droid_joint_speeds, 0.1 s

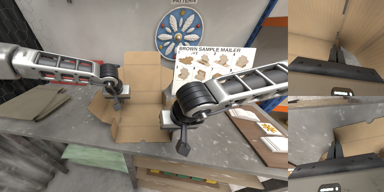R joints 108 37 -107 135 -101 78 -82, 345 -105 46, 30 0 -95, -2 100 0, 3. L joints 111 31 -118 106 -103 63 -101, 512 117 49, 44 0 -90, -1 100 0, 2. Torso joints 307. Base. Head 0 37. Camera 126 0 374, 80 0 -60, 0 -100 0

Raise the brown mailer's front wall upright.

[0.00, 0.03, 0.02, -0.07, 0.11, -0.01, -0.12, 0.99, 0.00, 0.00, 0.00, 0.00, 0.00, 0.00, 0.00, 1.00, 0.000, 0.000, 0.000, 0.00, 0.00, 0.00]
